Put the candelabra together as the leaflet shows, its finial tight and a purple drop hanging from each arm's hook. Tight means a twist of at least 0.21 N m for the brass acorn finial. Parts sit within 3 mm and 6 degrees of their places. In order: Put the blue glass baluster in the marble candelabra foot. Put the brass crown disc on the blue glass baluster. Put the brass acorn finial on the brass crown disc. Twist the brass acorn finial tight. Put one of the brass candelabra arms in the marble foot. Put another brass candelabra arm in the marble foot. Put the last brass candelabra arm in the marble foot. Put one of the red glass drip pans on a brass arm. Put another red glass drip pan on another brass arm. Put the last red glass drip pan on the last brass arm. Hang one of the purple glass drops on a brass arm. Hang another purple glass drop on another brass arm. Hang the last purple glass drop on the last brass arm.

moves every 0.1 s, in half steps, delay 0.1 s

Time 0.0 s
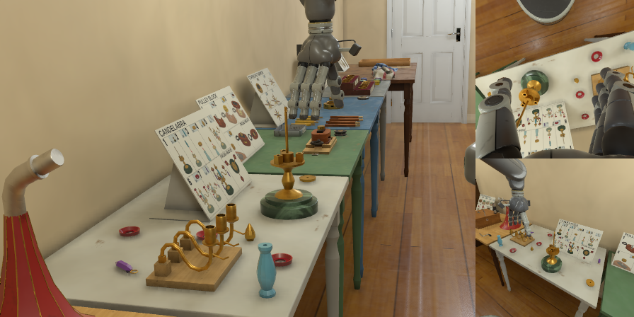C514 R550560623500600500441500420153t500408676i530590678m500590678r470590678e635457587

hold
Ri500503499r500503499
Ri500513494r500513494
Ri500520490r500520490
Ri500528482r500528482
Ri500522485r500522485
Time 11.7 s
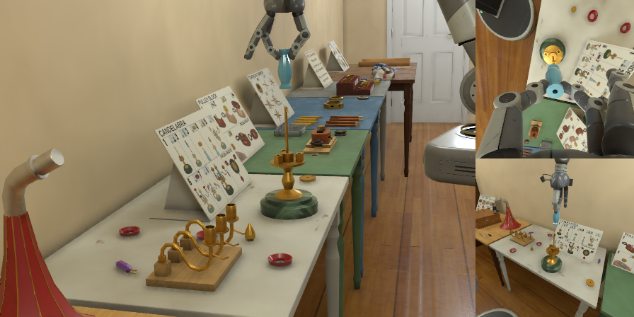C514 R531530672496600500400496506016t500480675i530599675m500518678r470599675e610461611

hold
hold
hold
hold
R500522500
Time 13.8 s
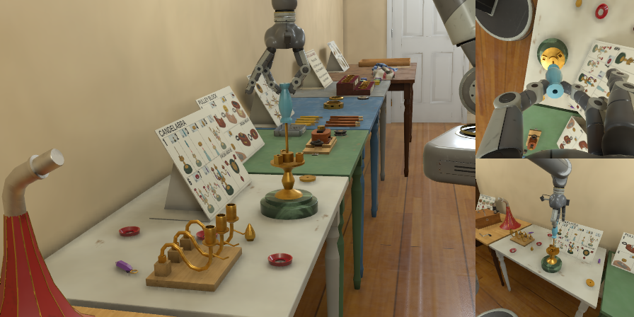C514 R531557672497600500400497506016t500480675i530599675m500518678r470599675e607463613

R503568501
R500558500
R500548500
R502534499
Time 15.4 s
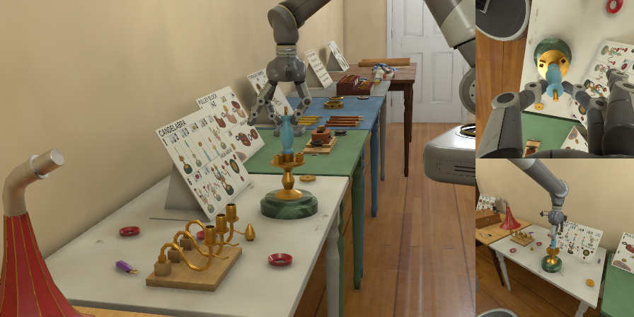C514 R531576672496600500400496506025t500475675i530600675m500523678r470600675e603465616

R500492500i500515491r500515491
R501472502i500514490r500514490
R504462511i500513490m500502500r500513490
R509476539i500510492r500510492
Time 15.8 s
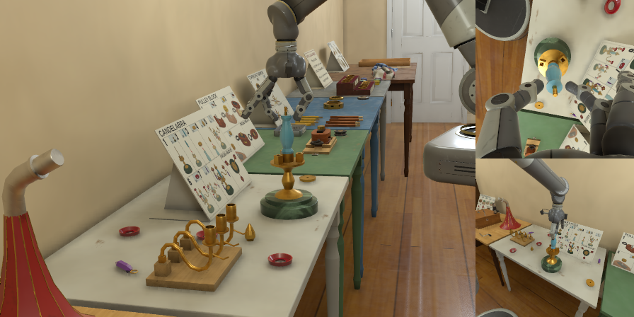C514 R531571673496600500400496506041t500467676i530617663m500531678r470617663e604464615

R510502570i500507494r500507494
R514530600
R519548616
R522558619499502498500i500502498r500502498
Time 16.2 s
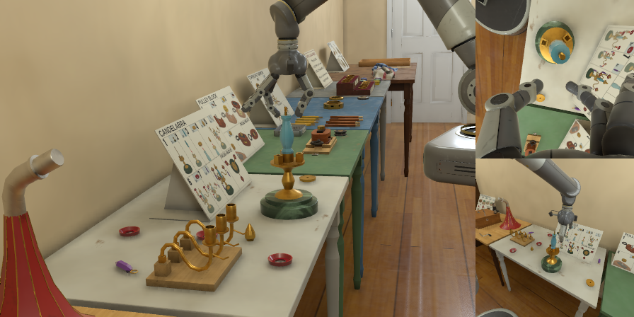C514 R534574690497600500400497506042t500467676i530623659m500531678r470623659e601468622

R525566615i500503497r500503497
R526572610502500499500
R530574608
R532578604503502501500i500504496r500504496
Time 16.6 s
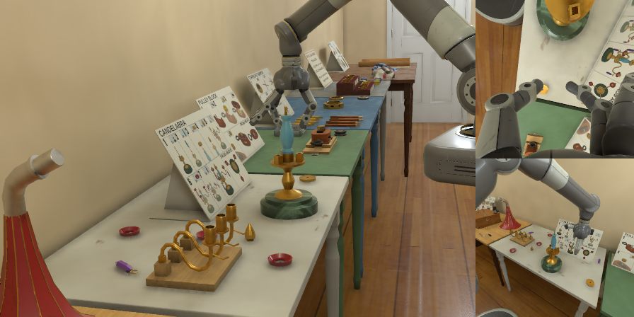C514 R540591718499600499400499506042t500467676i530622660m500531678r470622660e594485644

R533584601
R534590596503502498500
R534594587
R532600576
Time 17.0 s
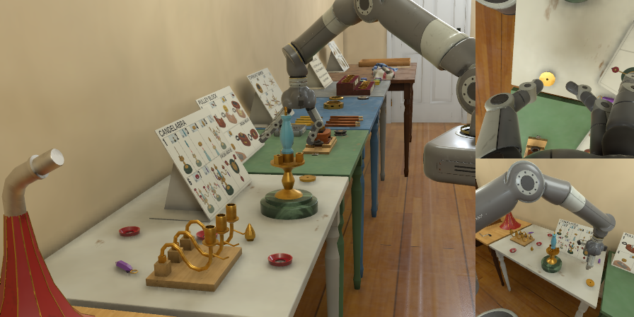C514 R547608737500600499400500508042t500467676i530622659m500531678r470622659e593499656

R529600559503500501500
R516586532
R504562511
R498530501
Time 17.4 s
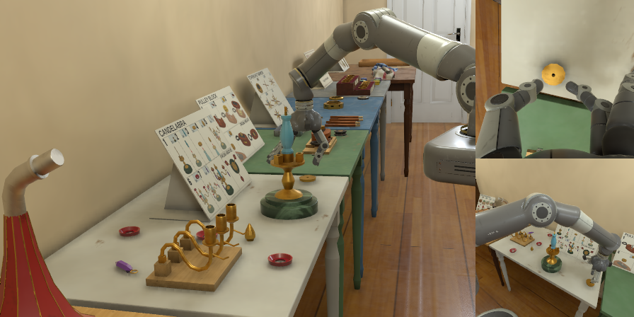C514 R552629747500600499400500508042t500467676i530622659m500531678r470622659e593519668

hold
hold
hold
hold
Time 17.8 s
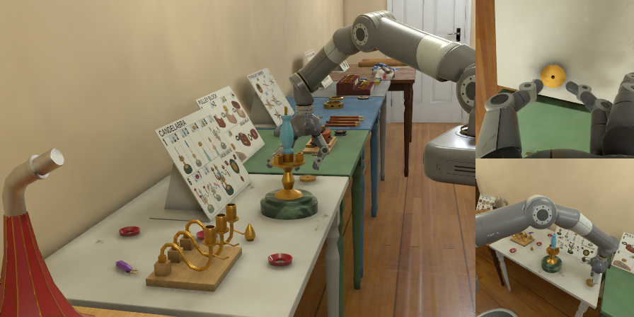C514 R552630747500600500400500508042t500467676i530622659m500531678r470622659e593519668

R501516497
R502532496
R502532499
R500520500t500504500i500503497m500496500r500503497
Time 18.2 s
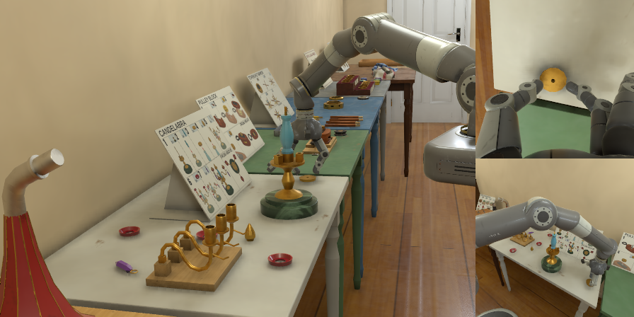C514 R552635747500600500400500508042t500467676i530622659m500531678r470622659e593521669

R500508500t500505500m500495500
R500504500m500495500
Rt500505500i500503497m500495500r500503497
Rt500504500m500495500
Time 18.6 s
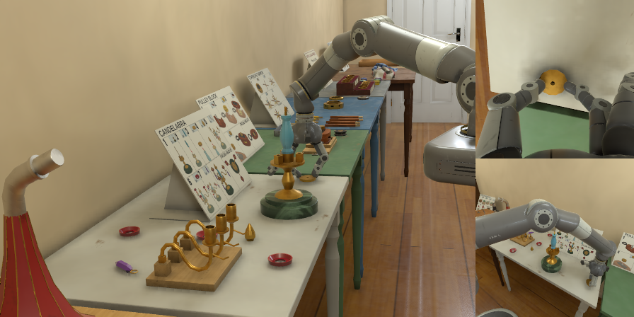C514 R552637747500600500400500508032t500471676i530621660m500526678r470621660e592522669

R502500499t500499500m500495500
Rt500502499m500496498
Rt500507498i500501499m500489496r500501499
R500500500t500512497i500497503m500483494r500497503
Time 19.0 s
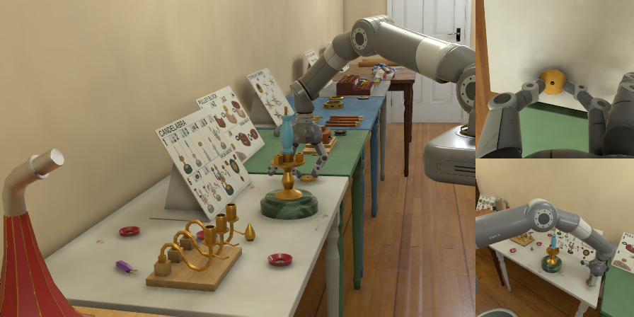C514 R552637747500600500400500508031t500471676i530620661m500525678r470620661e592522669

R500492500t500512496i500493505m500482494r500493505
R500482500i500492506r500492506
R500468500t500512496i500492506r500492505
R500462500i500492505r500492505
R500472500i500493504r500492505
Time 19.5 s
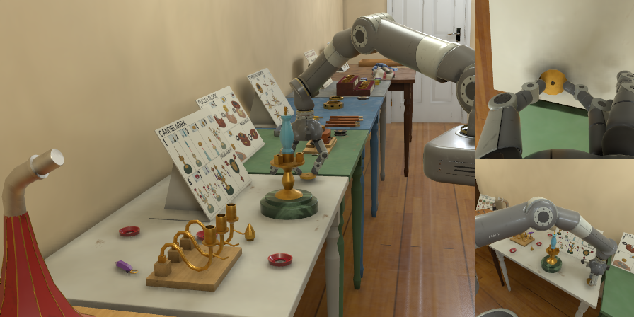C514 R552633747500600500400500508031t500471676i530612667m500525678r470612667e593520668

Ri500497502r500492505
Ri500494503r500492505
hold
R499494498i500496502
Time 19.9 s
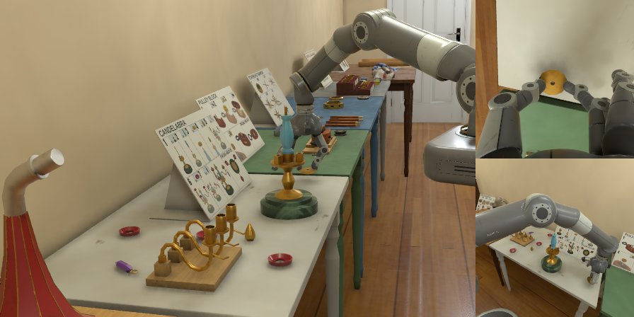C514 R552630747500600500400500508031t500471676i530604672m500525678r470601674e593518667

R497472490500502500500i500496502r500499500
R492446479500504500500i500496502
R487418461500512500500e490434459
R481400444500522500500i500497501r500498501
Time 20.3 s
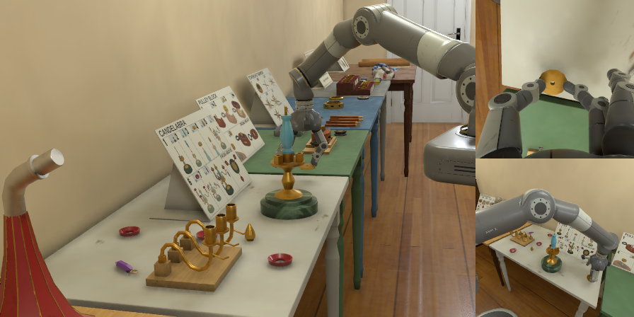C514 R551621744500600500401500510031t500471676i530599675m500525678r470599675e592508662

R477392432499530498500i500497501r500497501
R478392430499534498500
R477396428499536498500
R477398423497536499500i500499500r500498501
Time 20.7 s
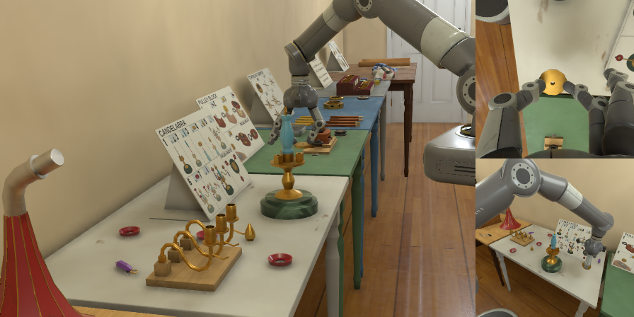C514 R547601731499600501405499530031t500471676i530595676m500525678r470596676e592494651

R475400420497536499500
R475402417497536499500
R473404414497536499500
R474408411499536498500
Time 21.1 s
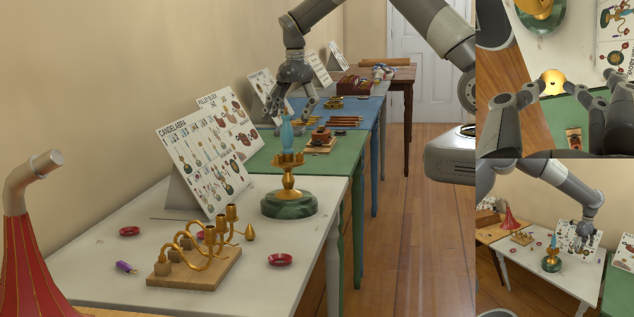C514 R541576711499600501418499558031t500471676i530594676m500525678r470594677e595476631

R474412407499536498500
R472418403497538499500
R472428399499538498500
R473442398498534497500
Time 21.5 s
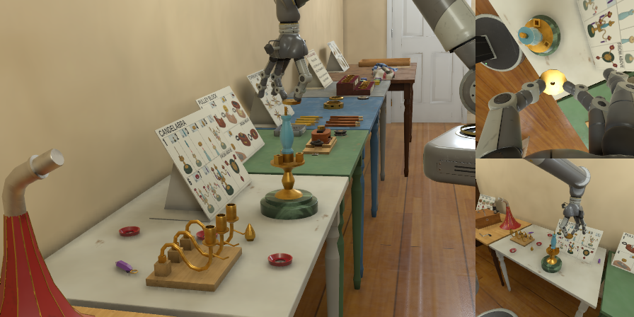C514 R535557691499600501438498579031t500471676i530594676m500525678r470594677e600466615

R479466411497524499500
R484494433497512499500
R491518464
R496532489499502498500
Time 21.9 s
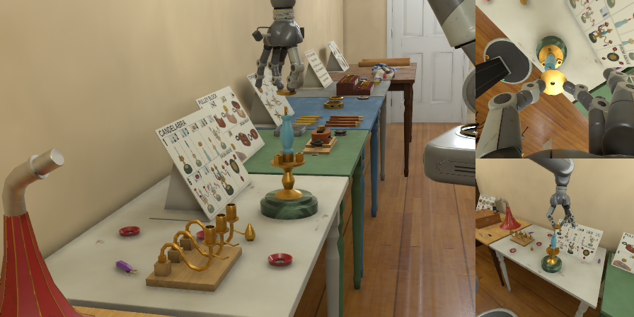C514 R531552674499600501451499587031t500471676i530594676m500525678r470594677e603463608

R499526498
R500512500
hold
hold
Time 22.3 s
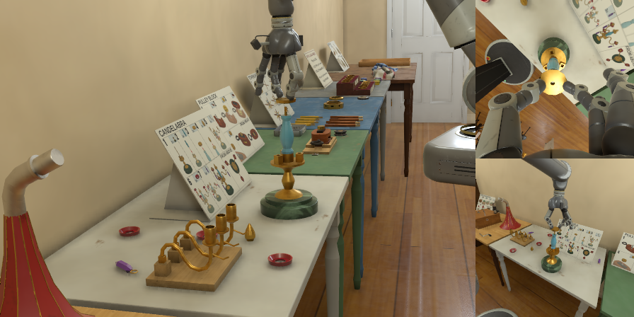C514 R530557673500600500452500587031t500471676i530594676m500525678r470594677e602464608

hold
R502508499499500503500
R502516499
R502518499499498503500
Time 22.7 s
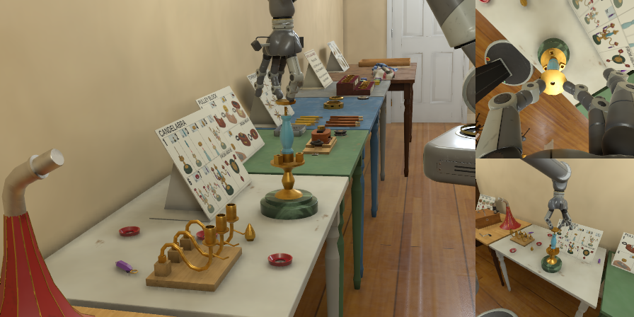C514 R530559672499600500452499587031t500471676i530594676m500525678r470594677e602464609

R500518500500498504500
R500522500
R502524499
R500518500
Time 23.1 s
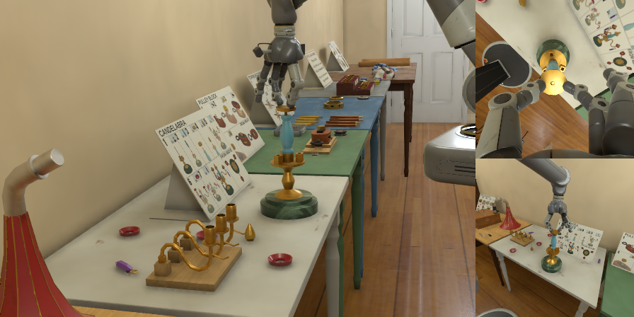C514 R530563672497600500451498587031t500471676i530594676m500525678r470594677e602464609

R500510500
R500504500
hold
hold
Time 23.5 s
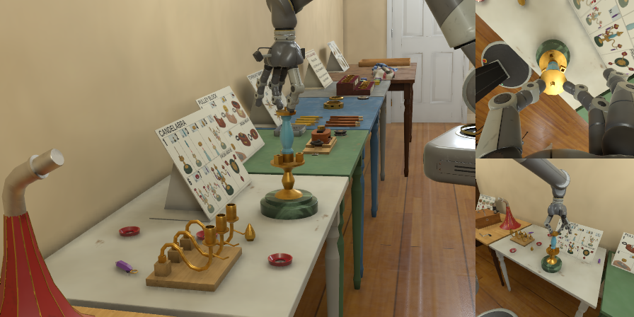C514 R530565672497600500451498587031t500471676i530594676m500525678r470594677e601464609

Rt500510497i500503499m500484494r500503498
Rt500504498i500513493m500493497r500515492
Rt500497499i500525485m500502499r500522487
Rt500495500i500521487m500506500r500521486
Rt500495500i500515490m500507500r500516489
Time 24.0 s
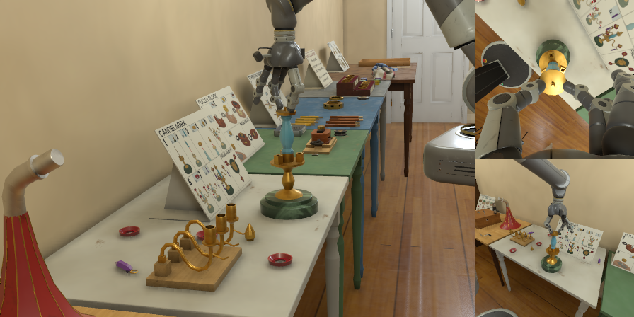C514 R530566672497600500451498587034t500470675i530615665m500527677r470613666e601464609

R503498501i500510492r500511491
R501494502m500502500
R500478500r500502498
R496462493
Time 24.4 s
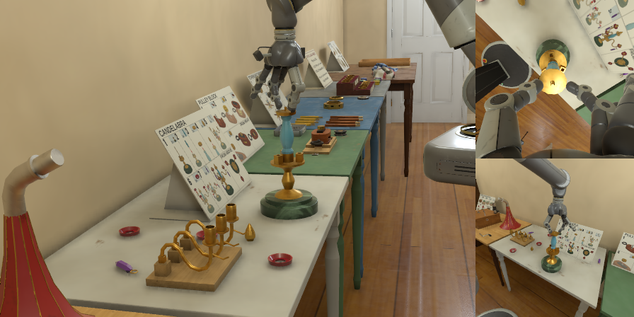C514 R530563672497600500451498587043t500466675i530624657m500532678r470620661e602464609

R477464472500502500500t500503500i500499501m500495499r500504497
R452480449501504497500t500502500i500501500m500498500r500504496
R435512424501508497500t500504500i500498501m500494499r500502498
R432542410499514498500t500499501i500500499m500501501r500502498
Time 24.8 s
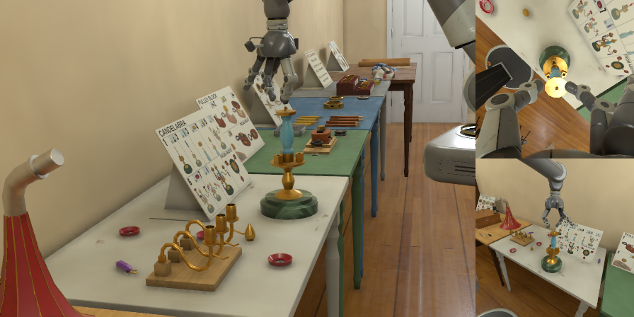C514 R521560662498600501454498589038t500468675i530625657m500529677r470624658e600464605

R440564408499518498500t500500501
R449580412500518500500t500499500i500503497e457518469
R456590415500518500500i500503497
R463596420500518500500i500503497
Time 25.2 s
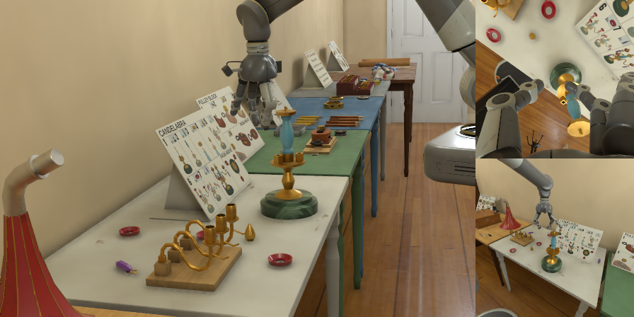C514 R509577642500600500467499594039t500468676i530619662m500530678r470625657e590469599

R469602426500518500500
R473608430498518501500i500503497
R477610432499516503500i500503497
R482610437501516502500i500503497
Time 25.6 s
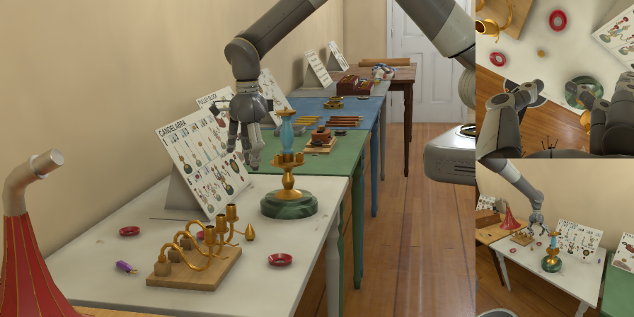C514 R503600626500600500480500598039t500468676i530617664m500530678r470625657e578477594

R487606445500512500500
R491596457i500505495
R495576475499502503500i500506495
R499552491
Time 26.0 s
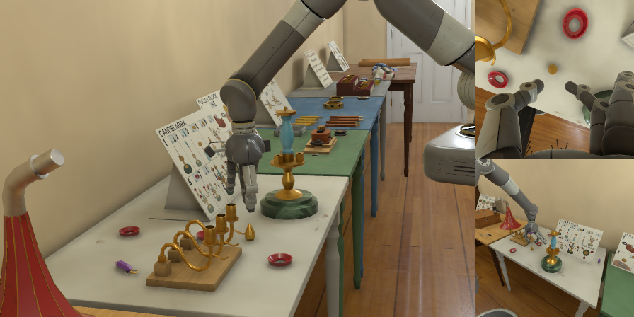C514 R500621616501600500486500599039t500468676i530616665m500530678r470625657e568486590

R502526499
R501508502i500505496
Ri500505496
Ri500505496
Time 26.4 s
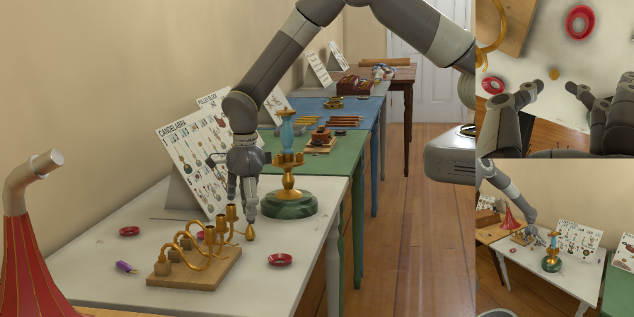C514 R500625616500600500486500599039t500468676i530620661m500530678r470625657e567488591

R500502500i500505496
R500522500500498500500
R500544500
R500552500500498500500i500502498
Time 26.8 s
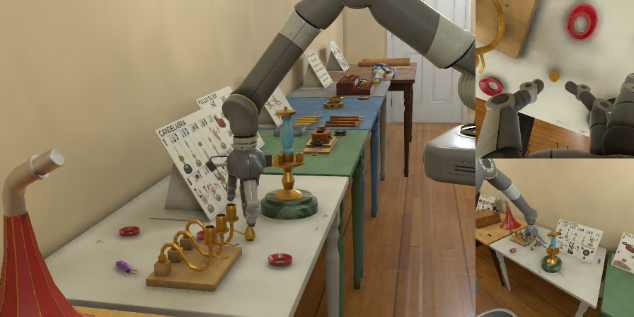C514 R500630616500600500485500599039t500468676i530623659m500530678r470625657e565490591

R500546500
R500532500
R500520500t500504500i500502498m500496500
R500510500m500495500
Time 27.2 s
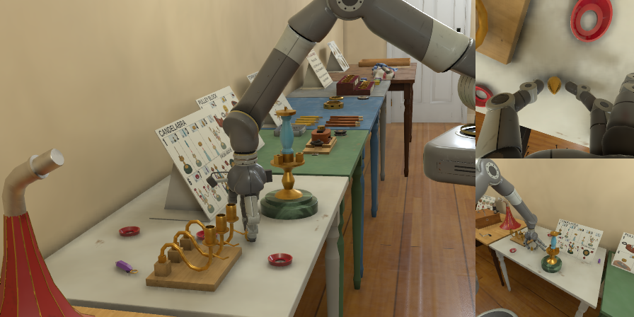C514 R500638616500600500485500599038t500468676i530623659m500529678r470625657e562495592

Rt500504500m500495500
R501502502t500504500m500495500
Rt500504500m500495500
R500500500t500504500m500495500
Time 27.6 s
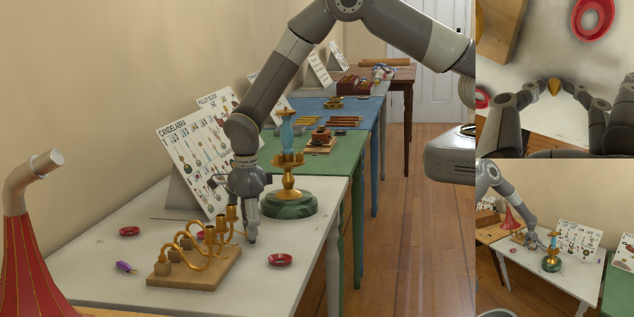C514 R500639616500600500485500599027t500473676i530622659m500523678r470625657e561495592

Rt500499500m500495500
Rt500502500m500496499
Rt500507498i500499500m500488496r500495504
Rt500513496i500496503m500481492r500493506
R500498500t500515495i500493506m500479491r500493506
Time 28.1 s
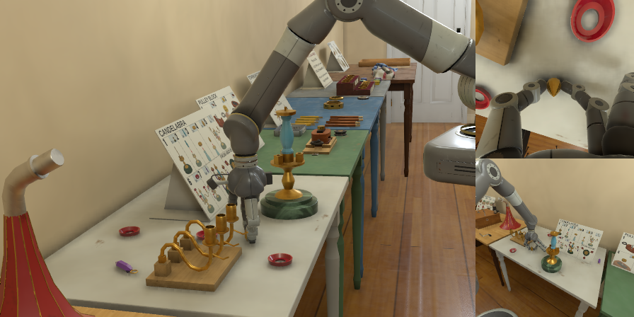C514 R500639616500600500485500599023t500474676i530618663m500520678r470621660e561495592

R500490500t500515495i500493505m500478491r500492506
R500480500i500495504r500492506
R502470499i500496503r500492506
R502462499i500495504r500492505
